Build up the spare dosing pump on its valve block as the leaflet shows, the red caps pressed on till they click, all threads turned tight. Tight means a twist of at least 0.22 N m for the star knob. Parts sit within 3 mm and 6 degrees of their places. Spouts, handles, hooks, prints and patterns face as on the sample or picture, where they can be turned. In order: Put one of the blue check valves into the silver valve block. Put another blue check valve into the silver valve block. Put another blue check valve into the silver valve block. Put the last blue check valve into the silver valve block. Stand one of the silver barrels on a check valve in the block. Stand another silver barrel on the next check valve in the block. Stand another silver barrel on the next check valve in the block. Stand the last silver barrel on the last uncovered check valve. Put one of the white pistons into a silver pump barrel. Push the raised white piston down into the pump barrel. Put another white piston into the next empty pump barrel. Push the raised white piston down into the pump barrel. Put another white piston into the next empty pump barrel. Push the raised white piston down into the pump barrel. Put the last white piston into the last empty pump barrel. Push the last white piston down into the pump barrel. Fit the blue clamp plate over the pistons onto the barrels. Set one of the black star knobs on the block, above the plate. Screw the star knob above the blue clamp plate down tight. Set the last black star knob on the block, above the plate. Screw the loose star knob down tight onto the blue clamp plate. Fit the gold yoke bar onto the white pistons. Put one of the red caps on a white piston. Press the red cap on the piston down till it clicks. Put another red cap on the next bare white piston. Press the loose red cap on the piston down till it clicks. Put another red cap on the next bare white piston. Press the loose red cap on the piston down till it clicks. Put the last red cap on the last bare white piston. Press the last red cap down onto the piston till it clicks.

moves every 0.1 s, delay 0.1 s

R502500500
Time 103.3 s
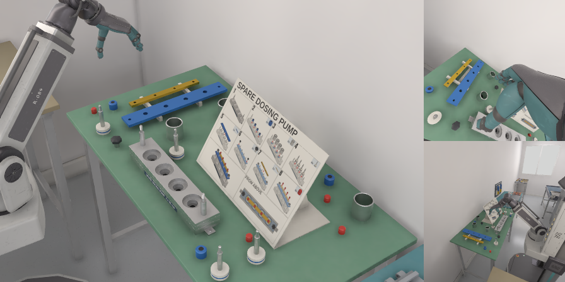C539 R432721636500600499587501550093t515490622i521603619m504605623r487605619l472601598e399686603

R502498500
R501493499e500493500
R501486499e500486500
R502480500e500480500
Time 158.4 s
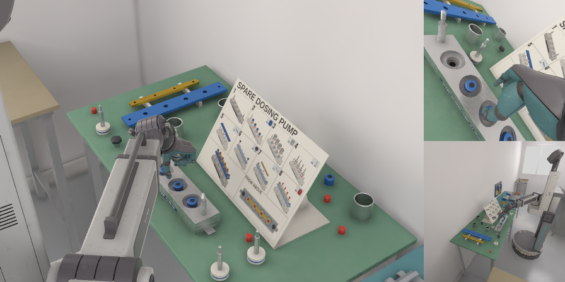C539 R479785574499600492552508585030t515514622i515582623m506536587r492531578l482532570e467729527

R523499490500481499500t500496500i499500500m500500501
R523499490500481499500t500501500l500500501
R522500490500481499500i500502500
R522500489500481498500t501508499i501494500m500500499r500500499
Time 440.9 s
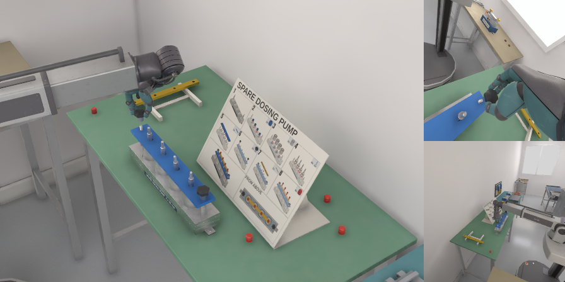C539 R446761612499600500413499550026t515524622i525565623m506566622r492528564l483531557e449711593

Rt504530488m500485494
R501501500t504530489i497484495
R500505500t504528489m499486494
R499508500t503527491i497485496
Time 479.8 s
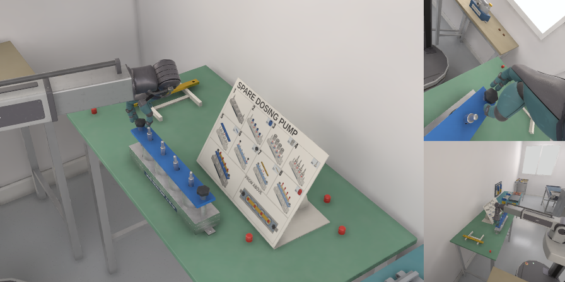C539 R446770612500600500422500563040t515520622i523575623m506575623r491531578l482532570e447718589

R501500500500501500500t500505500i500495500
R500500500500502500500t500500499i500495500m500496500
R500500500500503500500t500502499i500499500m500499500
R501500500500506500500t502517495i499493499m500494498r500499497l500500499
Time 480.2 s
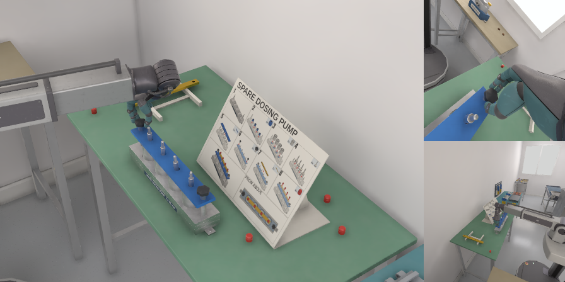C539 R446769612500600499423500564031t515523623i524569623m506569623r491531578l482532570e447718589

R501500500501515500500t504531489i498487497m499487495r500499496l501499497
R501500500501524500500t505538483i498481495m499482493l501499496
R500500500500534500500m499483493r500499496l502499496
R500500500500540500500t505537483i498480494m500483493r500499496l502500496
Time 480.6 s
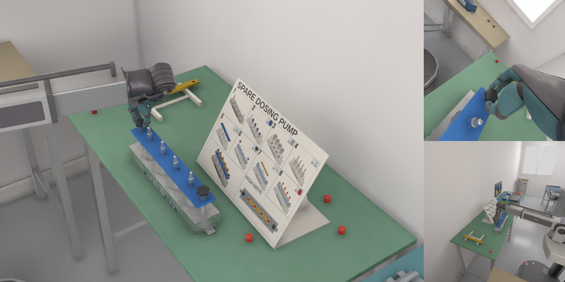C539 R447770612500600500444500583026t514526622i524568623m506567622r491531575l483531566e440719582

R500500501501543500500r500499496l501500496
R501500501501544500500r500499496l501499496
R501500501500544500500t507535484i496483495m499484493r500499496l500499496
R501500501500543500500t508533486i496485496m499485494r500499496l500500497
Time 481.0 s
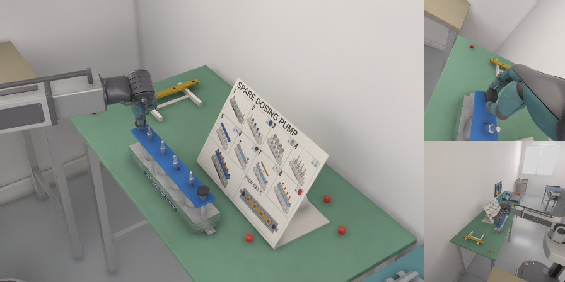C539 R446770611499600500504500600026t512526622i525566623m506567622r492529571l484530561e424719576

R501500501501539499500t508531487m499486494r500499496
R501500500501534499500t508530488i497486496m500487495r500499496l500501499
R502500500500530499500r500500496l500501499
R502500501500527499500t507529489
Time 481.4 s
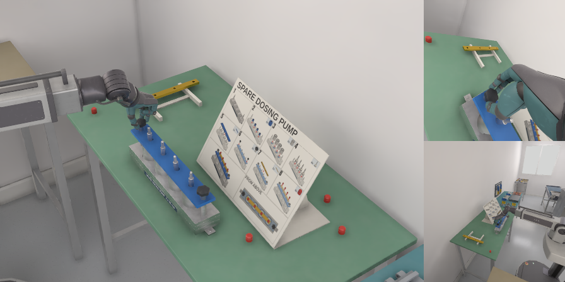C539 R446770611499600500556500583027t513526622i524567623m506567622r492528567l483531558e410719578

R501500501500526499500r500500497
R502500501500525500500t507530488r500500497
R502500500500525500500
R502500500500525499500t510530488r500501498
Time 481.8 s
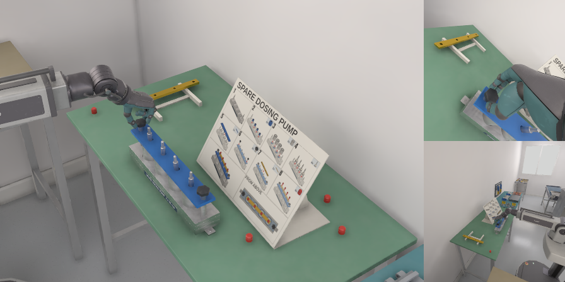C539 R446770611499600500583501556026t512526622i524567623m507568622r492528565l483531557e403719583

R502500500500526499500t511531487i498485496m499486494
R502500499500526500500
R502500499500526500500
R502500499500526500500t515531487m499485494l501500500
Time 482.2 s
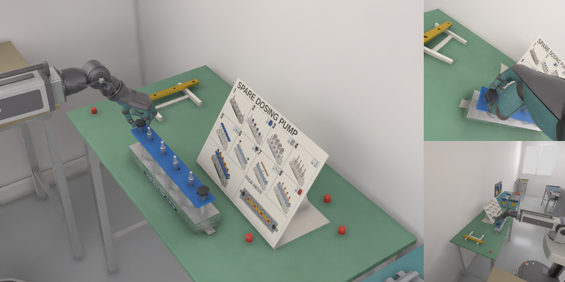C539 R446770612500600501598500522025t509527621i525566623m507568622r492529564l483531557e398719590

R502500499500526500500
R502500499499526500500t518530487
R502500499499526500500
R502500498500527500500
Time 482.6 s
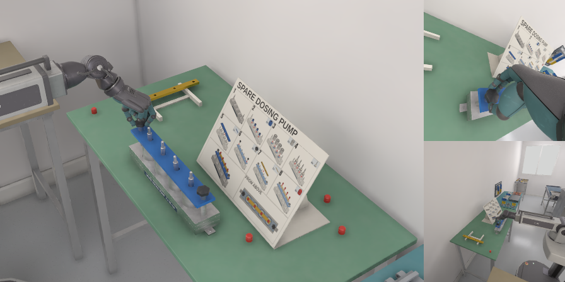C539 R447770612500600500599500485025t507527621i525565622m507568622r492529564l483531556e398719599

R501500498500527501500t521530487
R501499498500527501500
R501500500500527500500t521529488
R502500501500525500500t520528489m499490496
